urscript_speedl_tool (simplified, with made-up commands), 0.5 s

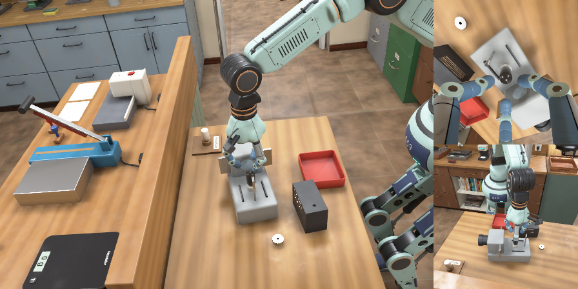R -1 637 734, -1 100 0, -53 -1 85, 40, tips 0 -27 147, 25 14 147, -24 14 147. Base. Camera 1594, -8 61 79, 99 13 0

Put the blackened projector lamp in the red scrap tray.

speedl(in_tool([0.000, 0.000, 0.062, 0.00, 0.00, 0.00]), a=5)
rq_move(191)
set_thumb([0.000, 0.001, 0.000])
set_index([-0.002, 0.000, 0.001])
set_middle([0.004, -0.001, 0.000])
set_base([0.000, 0.000, 0.000])
